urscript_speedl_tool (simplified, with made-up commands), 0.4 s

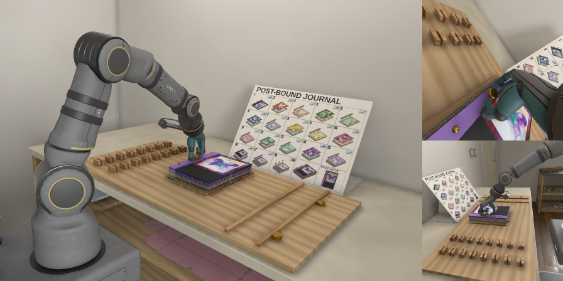R -30 368 1050, 0 100 -3, 41 2 91, 14, tips 15 21 90, 14 58 91, 5 36 62. Base. Camera 1254, 1 28 96, 100 -5 0

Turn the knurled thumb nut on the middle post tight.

speedl(in_tool([0.002, 0.004, -0.003, -0.01, 0.00, -1.82]), a=5)
rq_move(213)
set_thumb([0.000, 0.000, 0.000])
set_index([0.000, 0.000, 0.000])
set_middle([0.000, 0.000, 0.000])
set_base([0.000, 0.000, 0.000])
